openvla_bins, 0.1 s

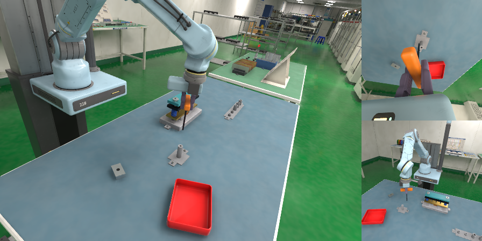R 28 -48 642, -14 84 52, 99 14 4, 17. Base. Camera 486, 13 -85 -52

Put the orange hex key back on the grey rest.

127 134 123 124 151 142 2 128 128 128
